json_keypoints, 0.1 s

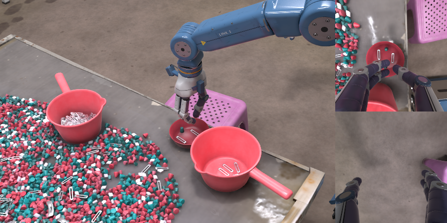R 658 -225 22, 0 0 -100, 0 100 0, 126, tips 0 -75 146, 12 74 147, -12 74 147. L 653 417 76, 0 0 -100, -16 -99 0, 5, tips 0 12 145, 12 -11 147, -12 -11 147. Camera 89 1127 891, 51 -55 -66, -78 -62 -8
{"right": {"points": [658.8, -224.9, 142.3, 658.4, -297.9, 22.3, 658.4, -151.8, 22.3], "thumb": [0.0, -74.9, 145.6], "index": [11.5, 73.6, 146.7], "middle": [-11.5, 73.6, 146.7]}, "left": {"points": [653.0, 417.5, 196.2, 651.4, 404.8, 76.2, 655.5, 429.6, 76.2], "thumb": [0.0, 11.7, 145.4], "index": [11.5, -10.5, 146.6], "middle": [-11.5, -10.6, 146.5]}}

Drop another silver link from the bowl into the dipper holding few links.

{"right": {"points": [658.7, -224.9, 142.3, 658.4, -297.9, 22.3, 658.5, -151.8, 22.3]}, "left": {"thumb": [0.0, 12.1, 146.0], "index": [11.5, -10.4, 146.6], "middle": [-11.5, -11.4, 146.6]}}
